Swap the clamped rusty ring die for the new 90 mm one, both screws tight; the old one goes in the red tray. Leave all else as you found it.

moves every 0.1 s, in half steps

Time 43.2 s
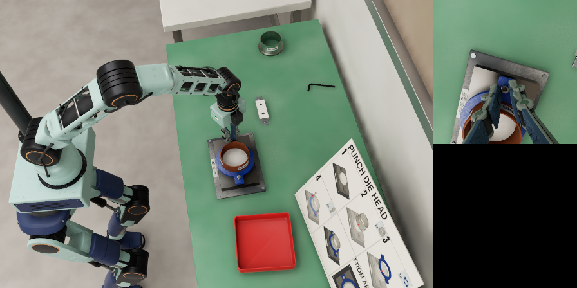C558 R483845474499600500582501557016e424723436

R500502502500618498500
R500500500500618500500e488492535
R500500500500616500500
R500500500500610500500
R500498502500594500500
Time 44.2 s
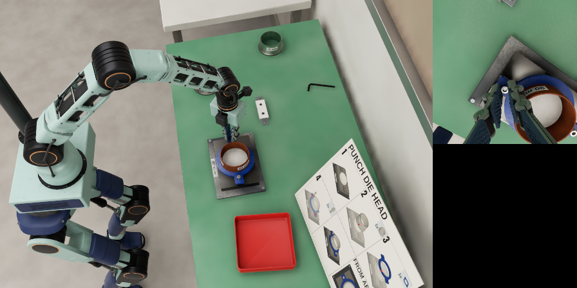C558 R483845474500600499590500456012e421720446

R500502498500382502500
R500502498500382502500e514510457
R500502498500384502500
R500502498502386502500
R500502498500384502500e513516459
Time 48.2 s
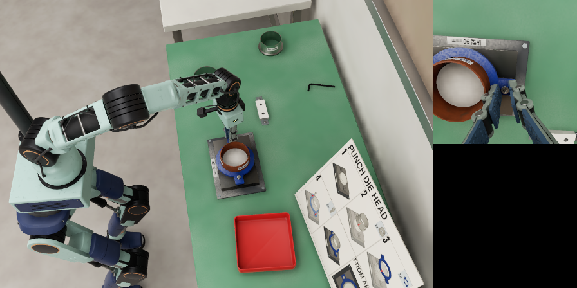C558 R483845474500600500463500593016e428729424

R500498502500618500500
R500498500500616500500e490482532
R500500498500616500500
R500500500500616500500
R500500502500614500500e490488534
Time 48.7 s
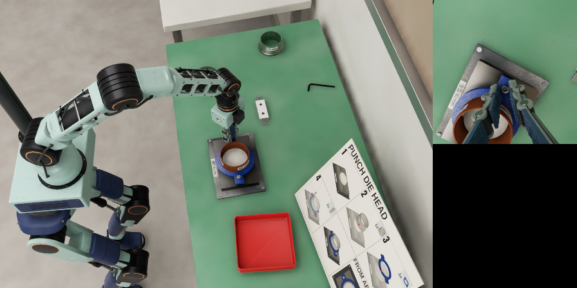C558 R483845474500600500569500573016e425723434

R500500500498614500500
R500500498498618500500
R500498502500618498500
R500500500500616498500e489492530
R500500500500612500500
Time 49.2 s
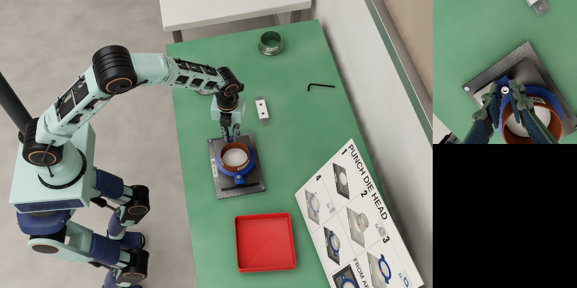C558 R483845474500600500596500471016e421720444

R500500500500592500500
R500500502500562500491
R498500500500510500500
R498500500500460500500
R498500500500420500500
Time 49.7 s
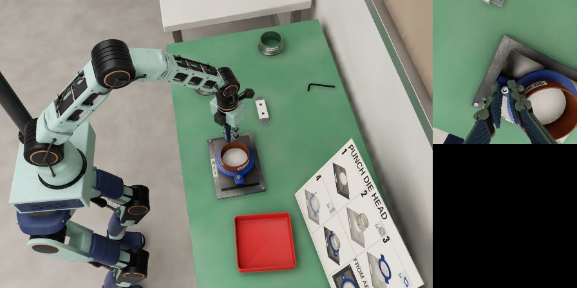C558 R483845474500600500581500441012e420720447

R498500500500394500500e511508463
R500500498500382500500
R500500498500382502500
R500500498500384502500
R500500498500382502500e515514459
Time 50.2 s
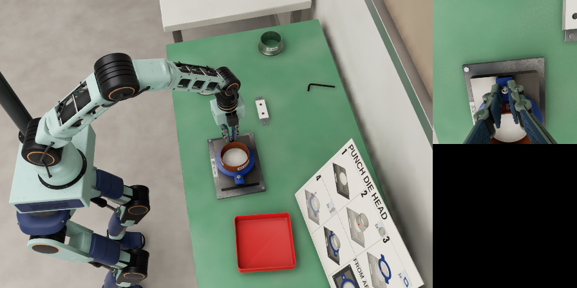C558 R483844474500600499591500542012e423722438

R500500498500382500500
R500500498500382500500
R500500500500382502500e515520459
R502500500500386502500
R502500500502382502500
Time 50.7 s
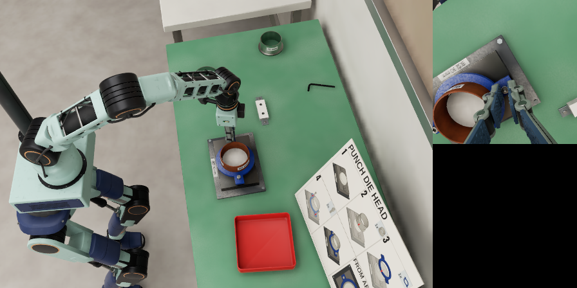C558 R483844474500600499501501600012e427726427

R500500500502384500500
R500500500500382500500e511526463
R500500500500382500500
R500500500500384502500
R500500500500384502500
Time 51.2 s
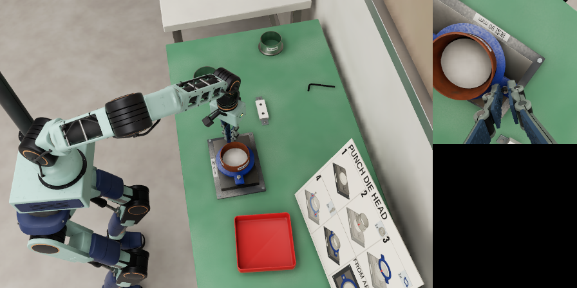C558 R483844474500600499410500544012e430733418

R500500500502382502500e512532465
R500500500502382500500
R498500500502384500500
R498500500500384500500e511532473
R498500500500382502500
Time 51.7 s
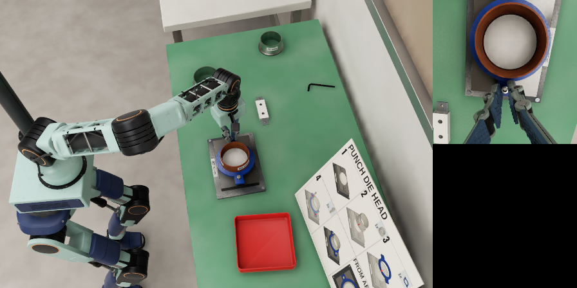C558 R484844474500600499420500439012e433741410

R498500500500384502500
R498500498500408500500e505526483
R498500498500438500510
R498500498500490502504
R498500498500540502500
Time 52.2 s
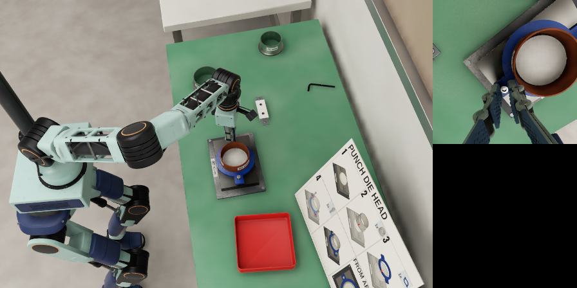C558 R483844474500600499476499403016e434746407

R500500502500580500500
R500500502500606500500e493474516
R500500500500616500500
R500500500500618500500e492472522
R500500502500616498500
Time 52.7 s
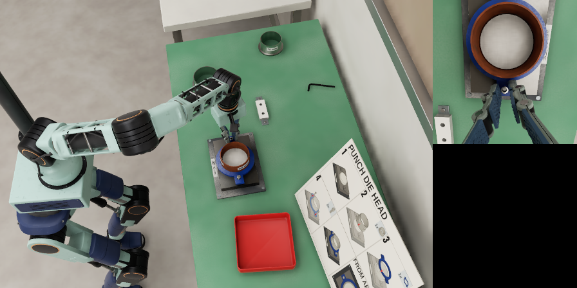C558 R483844474500600500411499454016e432739412

R500500500500616500500
R500498500500616500500e491474526
R502498500498618500500
R500500500498618500500
R500500502500618500500e489474530
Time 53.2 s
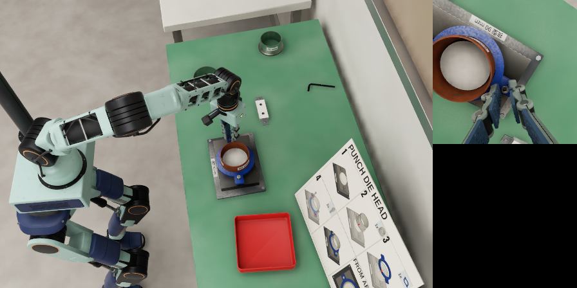C558 R483844474500600499427500568016e429731421

R498500500500616500500
R500500498500616500500
R500500500500618500500e488480531
R500500500500616500500
R500500500500616500500
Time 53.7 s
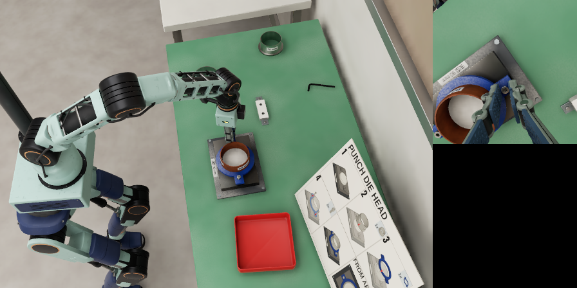C558 R483844474499600500519500598016e426725429

R500498502498616500500e488484535
R500500500498616500500
R500500500500618498500
R500500502500616498500e488486535
R500498500500618500500
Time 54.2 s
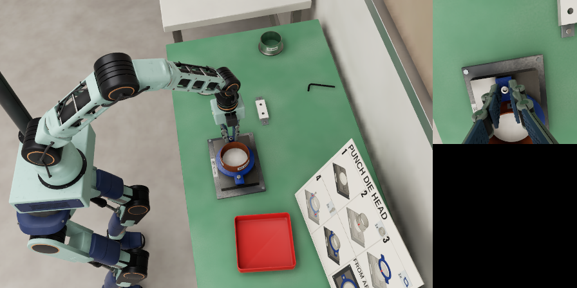C558 R483844474500600500599500515016e423721440

R500500498500616500500
R500500500500612500500
R500500502498590500500e493498526
R500500500498566500500
R500500500500534500500
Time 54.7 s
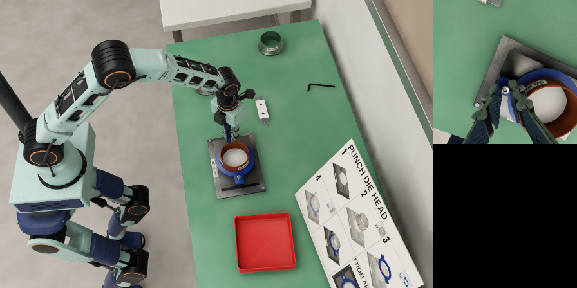C558 R483844474499600500572500430016e420720448

R500500500
hold
R498500500500500500500
hold
R500500500500496500491
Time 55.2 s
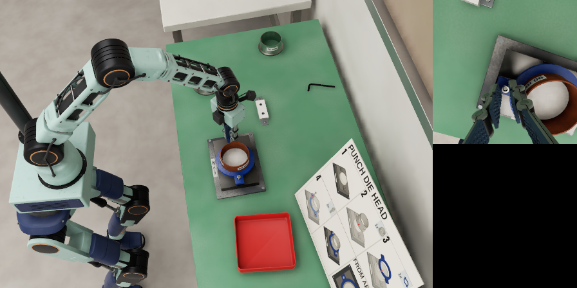C558 R483844474500600500568500426016e420720448

R502500500500474500500
R500500500500448500500
R500500498500418500500
R500500500500394500500
R500500500500384500500e513510459
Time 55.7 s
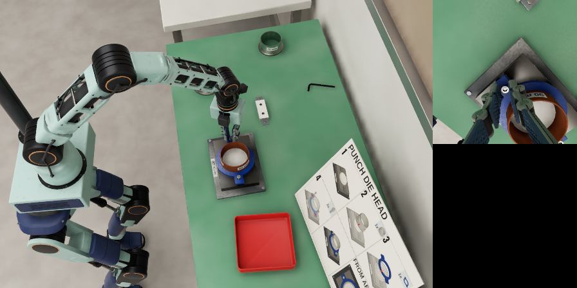C558 R483844474500600499598500478014e422720443

R500500500500384500500
R500500500500384500500
R500500500500384502500
R500500500502384502500e514516457
R500500500502384502500
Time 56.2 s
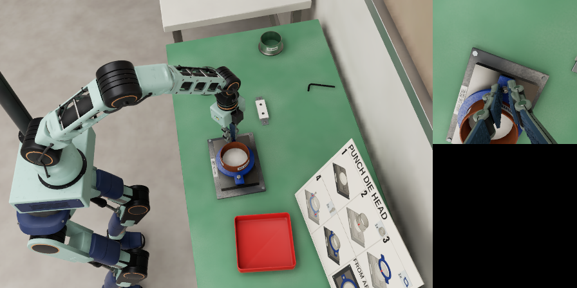C558 R483844474500600499563501578012e425723433

R500500500500384502500
R500500500500382500500e513520461
R500500500502382500500
R500500500500384502500
R500500500500384502500
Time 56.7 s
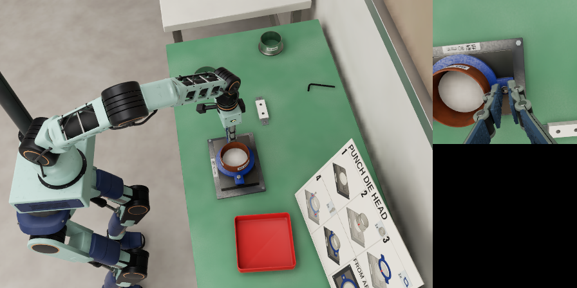C558 R483844474500600499458501591012e428729423

R500500500502382502500e511528461
R500500500502384500500
R500500500500384500500e512530465
R500500500500384500500
R500500498502384502500
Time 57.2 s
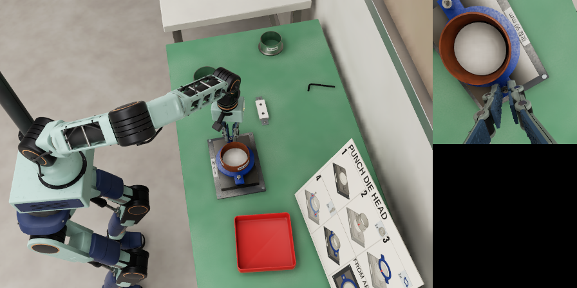C558 R483844474500600499400500502012e431736414

R500500498500382502500
R498500498500384500500e509532474
R498500498500382500500
R498500498500386502500
R498500498500408502500e507526482
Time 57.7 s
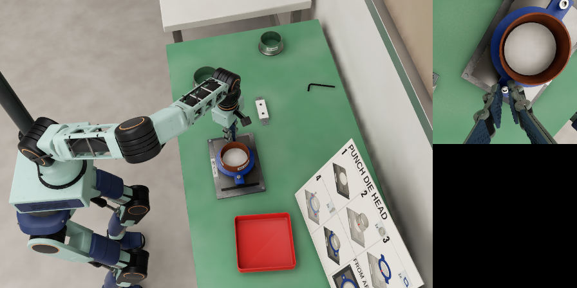C558 R483844474500600499455499411012e433744408

R498500498500438502510
R498500498500490500504
R498500498500540500500
R500500502500580500500e496484513
R500500500500608500500
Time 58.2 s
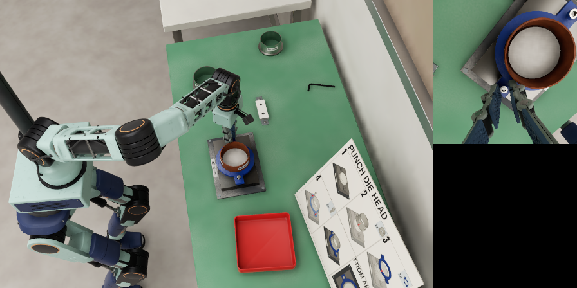C558 R483844474500600499449500414016e433744408

R500500500500616500500
R500500500500616500500e492472524
R500500502500618500500
R500498500500616500500
R500498500500616500500e491474526
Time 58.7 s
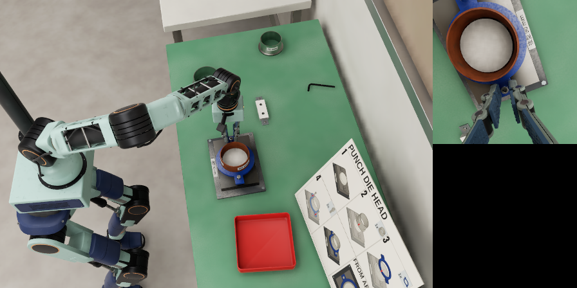C558 R483844474500600500400500507016e431735415

R500500500500618500500
R500500500500618500500
R500498502500618500500e490474532
R500500500500618500500
R500500500500618500500e490480532
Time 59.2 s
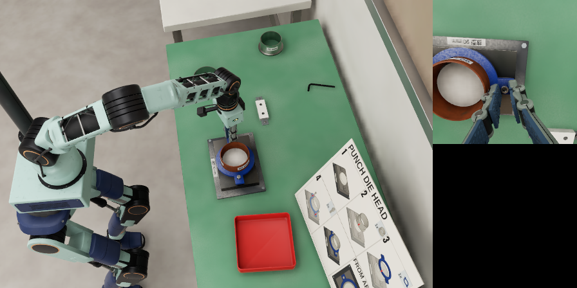C558 R483844474500600500464500593016e428728424

R500500502500616500500
R500500500500618500500
R500500500500614500500e490482532
R500498500500616500500
R500500500500620500500
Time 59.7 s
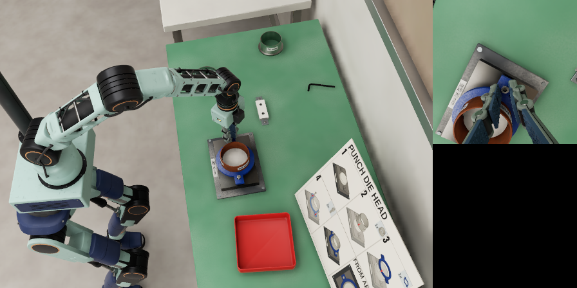C558 R483844474500600500568500573016e425723433

R500500500498616500500e490488534
R500500500498616500500
R500500500500614500500
R498500502500618500500
R500500500500612500500
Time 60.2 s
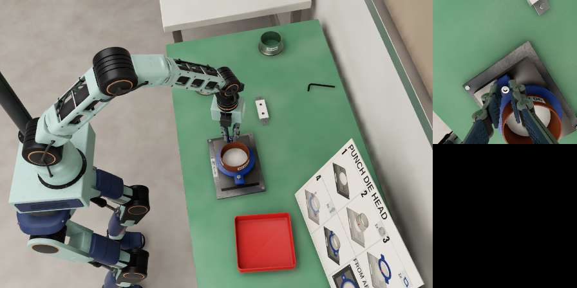C558 R483844474499600500596501471016e422720443

R502498500500592498500e490496524
R500500500498560498490
R500500498498512500500
R500500502500460500500
R500500500500418500500
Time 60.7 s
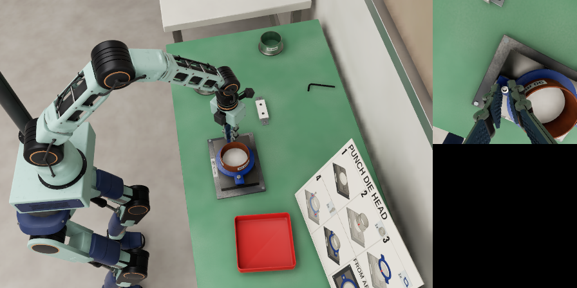C558 R483844474500600499577500436012e420720446

R500500500500394500500
R500500500500384502500e514508457
R500500500500384502500
R500500500502384502500
R500500500502382502500
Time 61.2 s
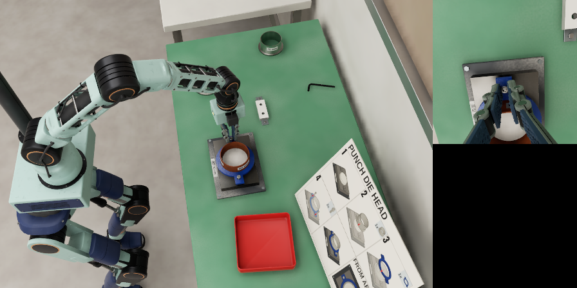C558 R483844474500600499590500543012e423722437

R500500500500382502500e513518459
R500500500500384502500
R500500500500384502500
R500500500500382500500e513520461
R500500500500384500500
